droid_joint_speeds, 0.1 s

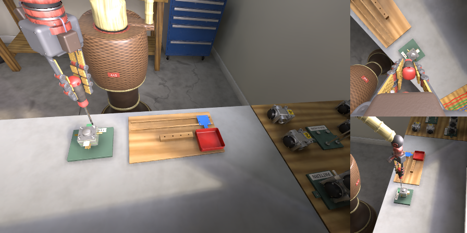R joints 1 8 29 92 0 49 -59, 590 -13 266, 3 -1 -100, 85 -52 3, 31. Torso joints 263. Camera 952 172 601, -61 17 -77, 12 98 13

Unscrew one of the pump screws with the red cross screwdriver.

[0.01, 0.14, -0.05, -0.15, -0.14, 0.12, 2.23, 0.84, 0.000]
